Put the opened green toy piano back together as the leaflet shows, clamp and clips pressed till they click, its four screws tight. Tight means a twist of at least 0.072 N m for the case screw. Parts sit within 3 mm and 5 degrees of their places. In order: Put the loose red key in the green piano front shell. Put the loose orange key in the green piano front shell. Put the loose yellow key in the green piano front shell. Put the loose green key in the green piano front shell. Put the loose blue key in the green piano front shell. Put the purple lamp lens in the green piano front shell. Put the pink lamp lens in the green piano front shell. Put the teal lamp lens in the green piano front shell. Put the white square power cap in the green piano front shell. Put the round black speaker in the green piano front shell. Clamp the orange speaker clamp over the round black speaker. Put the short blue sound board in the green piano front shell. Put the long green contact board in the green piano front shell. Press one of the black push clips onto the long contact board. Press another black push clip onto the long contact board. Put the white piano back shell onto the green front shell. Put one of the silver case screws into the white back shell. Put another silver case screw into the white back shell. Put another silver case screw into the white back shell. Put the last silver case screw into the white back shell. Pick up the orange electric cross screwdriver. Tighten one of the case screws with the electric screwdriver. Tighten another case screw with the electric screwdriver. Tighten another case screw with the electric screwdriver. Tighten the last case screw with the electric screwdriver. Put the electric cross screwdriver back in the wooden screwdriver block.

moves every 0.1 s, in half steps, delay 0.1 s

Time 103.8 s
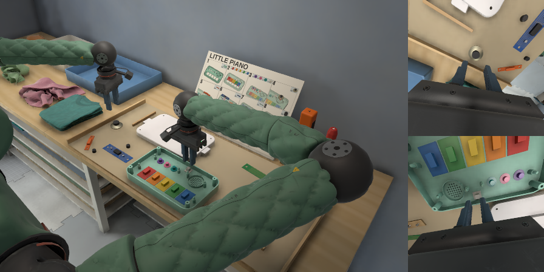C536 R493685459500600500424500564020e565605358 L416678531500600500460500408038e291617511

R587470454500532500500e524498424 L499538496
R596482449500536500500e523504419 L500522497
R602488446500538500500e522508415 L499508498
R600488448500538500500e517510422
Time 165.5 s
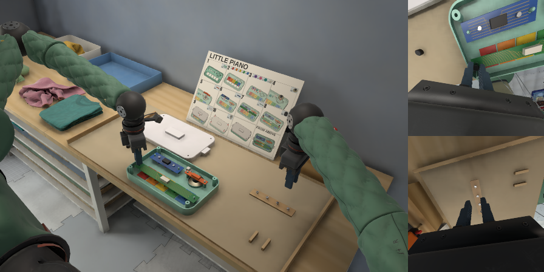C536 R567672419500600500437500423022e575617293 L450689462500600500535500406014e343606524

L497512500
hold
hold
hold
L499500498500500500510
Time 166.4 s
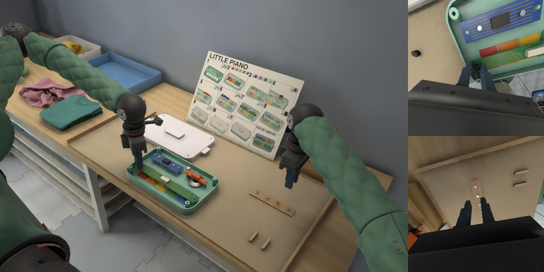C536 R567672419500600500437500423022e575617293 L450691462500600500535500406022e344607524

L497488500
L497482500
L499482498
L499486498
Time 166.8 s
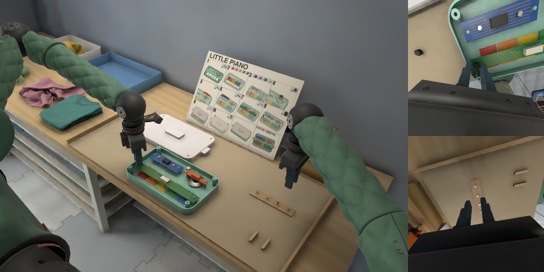C536 R567672419500600500437500423022e575617293 L450689462500600500535500406022e343607524

hold
hold
L497498500500500500478
hold
hold
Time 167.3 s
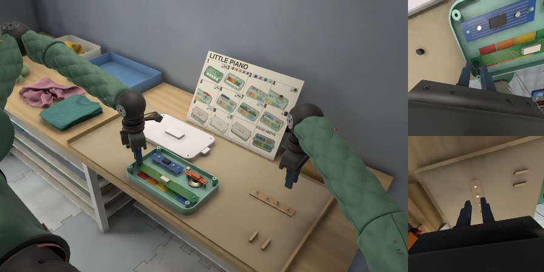C536 R567672419500600500437500423022e575617293 L450688462500600500535500406022e343606524

hold
L497500500
L497508500
L497516500e510506502
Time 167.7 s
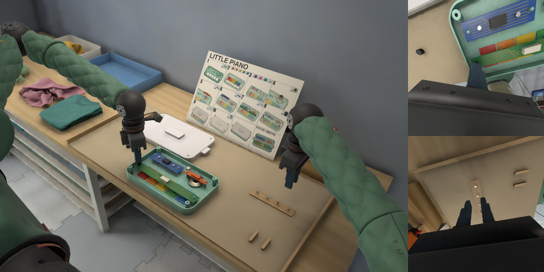C536 R567672419500600500437500423022e575617293 L450688462500600500535500406000e343606524

L499522498
L499530498
L497530500
hold
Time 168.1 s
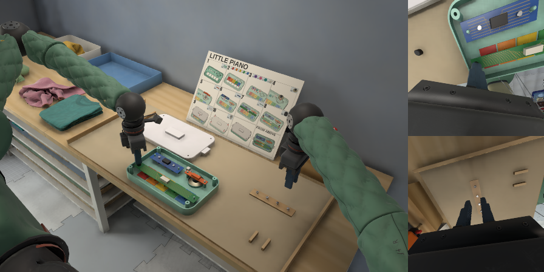C536 R567672419500600500437500423022e575617293 L450689462500600501535501406000e344606524

hold
hold
L497518500
L497506500
L497498500
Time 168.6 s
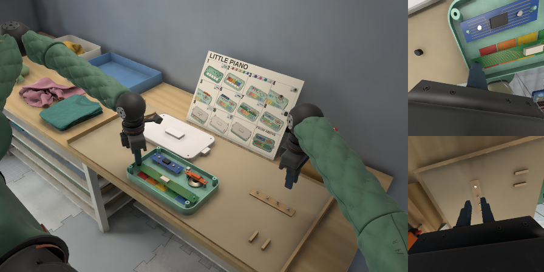C536 R567672419500600500437500423022e575618293 L450689462500600500535500406000e344606524

L499492498
L499490498
hold
hold
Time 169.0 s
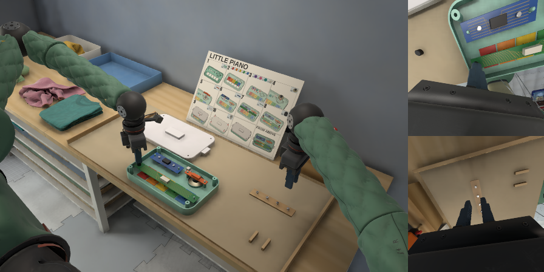C536 R567672419500600500437500423022e575618293 L450688462500600500535500406000e344606524

hold
L496484501
L494470505500500500510
L486466523500500500507e475492495
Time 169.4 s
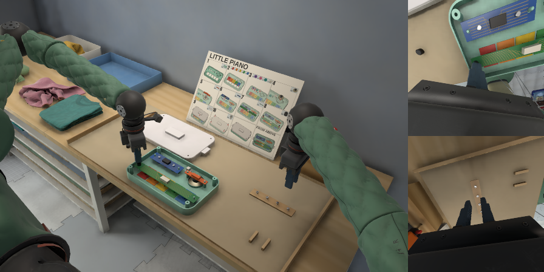C536 R567672419500600500437500423022e575617293 L450687462500600500535500406000e343606524

L478472545500500500513e454500495
L465482570e429516495
L455494589500500500517e417526492
L452498594
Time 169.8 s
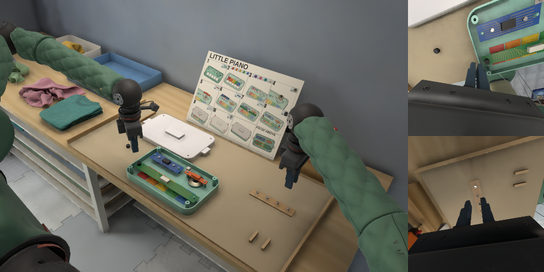C536 R567672419500600500437500423022e575618293 L445681471500600500535500406012e332605522

L455500592500500500505
L462508578
L470516560
L482522534
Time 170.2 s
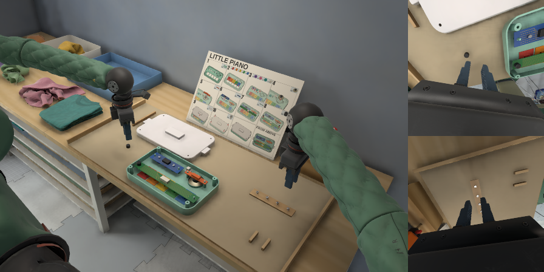C536 R567672419500600500437500423022e575618292 L436682491500600499535499406026e314612520

L491524513e501506502
L498514501e511500504
L500502497
hold
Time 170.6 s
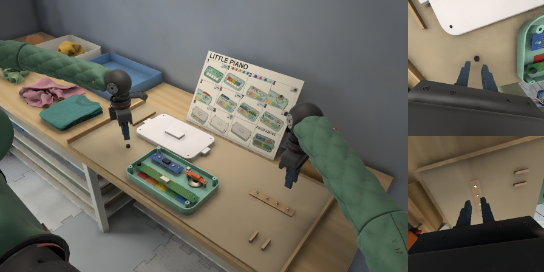C536 R567672419500600500437500423022e575618293 L434687496500600500535500406026e311614519

hold
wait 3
L500496497
hold
L500498497
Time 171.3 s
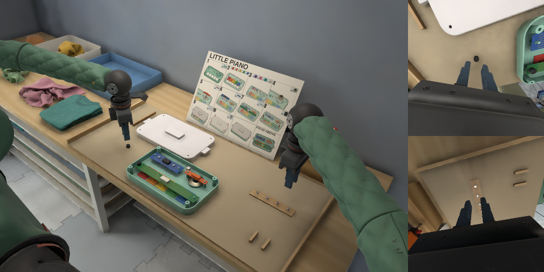C536 R567672419500600500437500423022e575618293 L434687495500600500535500406026e311615519

hold
hold
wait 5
L500512500
L500528500
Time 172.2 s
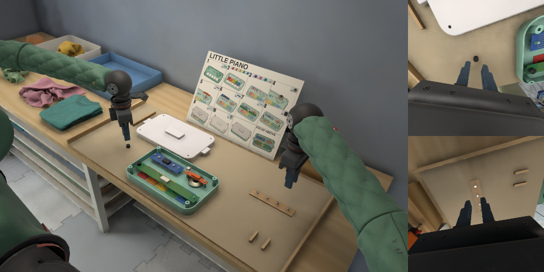C536 R567672419500600500437500423022e575618293 L434687495500600500535500406026e311614519

L499538498
L499540498
L499534498
L499520498
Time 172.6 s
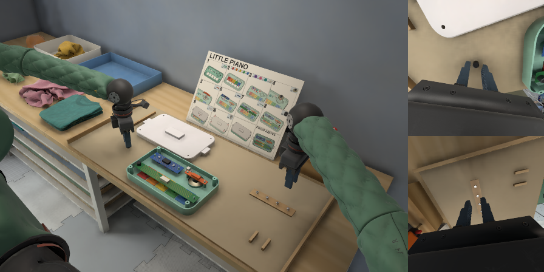C536 R567672419500600500437500423022e575618293 L434696495499600500535500406026e313618520

L499508498
hold
hold
L499498498500500500474
hold
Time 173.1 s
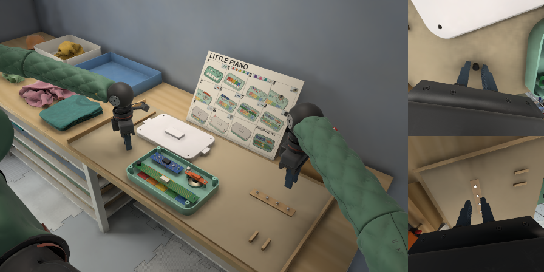C536 R567672419500600500437500423022e575618293 L434698495500600500535500406026e313619521

hold
hold
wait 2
L499482498e508488501
L499464498
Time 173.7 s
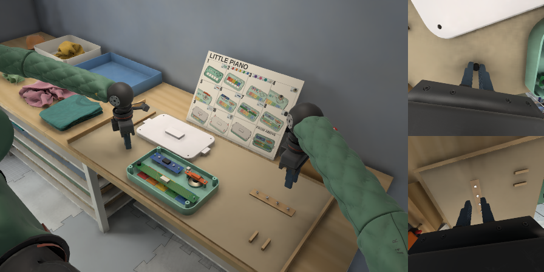C536 R567672419500600500437500423022e575618293 L434698495500600500535500406014e313619521

L502444496
L506432489
L522436473
L540450455e562462510
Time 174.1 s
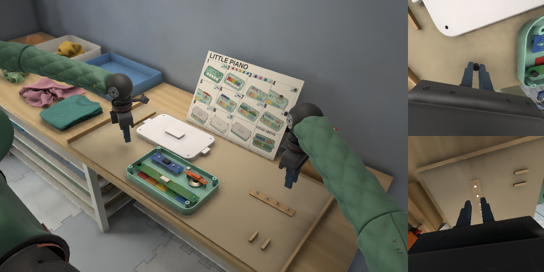C536 R567672419500600500437500423022e575618293 L435688494500600500535500406014e312615520

L556470436e587462515
L564488424e604468516
L568498417e614474515
L570498419e617476510
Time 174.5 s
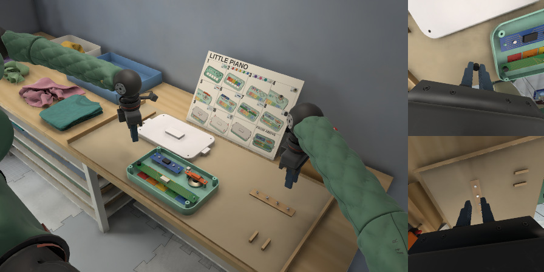C536 R567672419500600500437500423022e575618293 L446681482499600500535500406014e328607522

L567496421e615480504
L565496420e616482500
L565498420e618484496
L568498420e621488490
